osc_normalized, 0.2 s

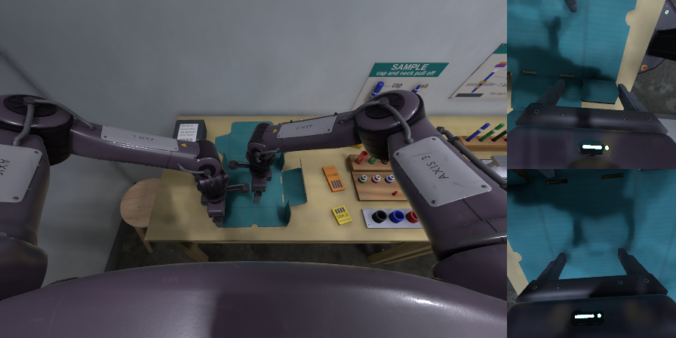R 480 -9 815, 0 7 -100, 100 3 0, 100. L 384 113 839, 0 0 -100, -100 -3 0, 100. Base. Head 0 58. Camera 120 1 1527, 53 0 -85, 0 -100 0

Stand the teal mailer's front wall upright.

[-0.015, 0.000, -0.002, 0.005, -0.007, 0.022, -0.82, 0.050, 0.000, 0.051, 0.000, 0.000, 0.000, -0.82, 0.000, 0.000, 0.000, 0.000, 0.000]
